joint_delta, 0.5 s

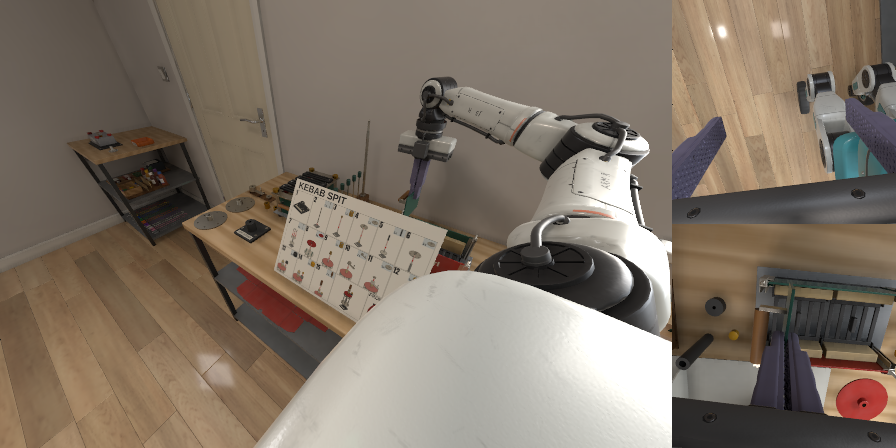R joints 56 100 -48 77 -87 100 70, 296 -669 226, -1 0 -100, -100 0 1, 2. L joints 12 127 26 129 -38 92 -135, 247 280 365, 0 0 -100, 0 -100 0, 128. Torso joints 338. Base. Head -52 38. Camera 123 -68 560, 49 -62 -61, -79 -61 0

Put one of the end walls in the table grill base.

R500508495502506494497498 L497503502499500498500500 B500500537
